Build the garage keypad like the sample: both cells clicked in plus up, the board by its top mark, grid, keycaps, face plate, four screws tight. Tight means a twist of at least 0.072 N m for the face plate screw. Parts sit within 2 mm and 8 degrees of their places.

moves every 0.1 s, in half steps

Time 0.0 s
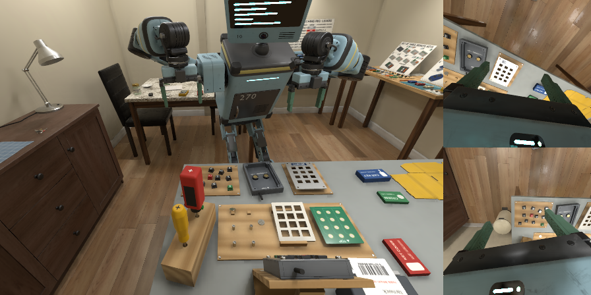C534 R463566423500600501597500525110e416521483 L575576429500600501597500526110e635548470

hold
R500496500 L500496500
R500484500e501482504 L500484500e494502497
R500468502e501464506 L500468502e490496497
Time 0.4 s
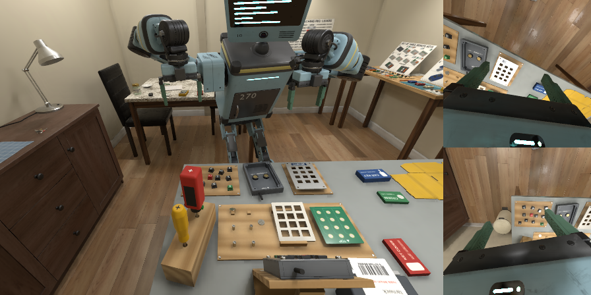C534 R463564423500600501597500525110e416520483 L575573430500600501597500525110e634548470

R500456502498500500500e503450508 L500456500498500500500e488482498
R500448502e505446509 L500446500e488468502
R500446500e507446507 L500444502e489458505
R500452500e505450505 L500450500e493456507
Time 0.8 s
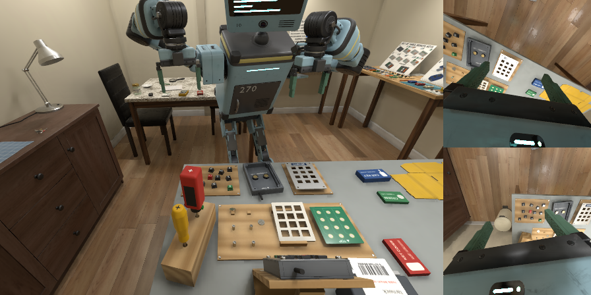C534 R463552423500600500597500525110e417508485 L575562430500600500597500525110e632541470

R500456500e503452506 L500458500e495458507
R500458500e503452506 L500458500498500500500e495458507
R500458500498500500500e503452506 L500458500e495458509
R500460502e503450506 L500460502e493458509
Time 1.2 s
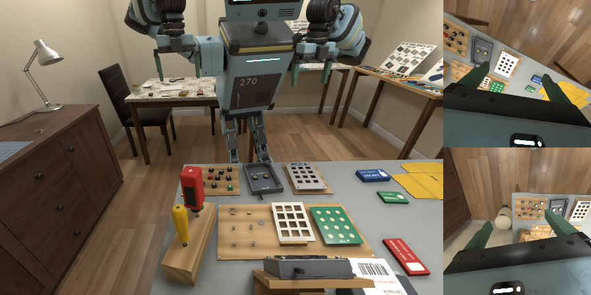C534 R463543423500600499597500525110e418498486 L575552430500600499597500525110e630532472

R500460502e503448506 L500460502e492458511
R500460500e505446505 L500460500e490456513
R500458498e507444505 L500460498e488458514
R500466498502500500500e510444503 L500468498e488462514
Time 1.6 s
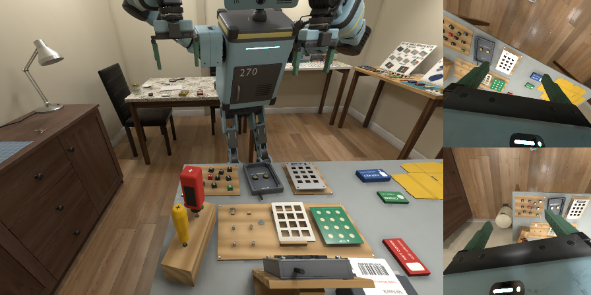C534 R462534423500600499597500525110e419486488 L575543430500600499597500525110e628523475

R502482498e508452499 L500482498502500500500e490470517
R503500496502500500500 L500500498
R501504496502500500500 L500508498502500500500
hold
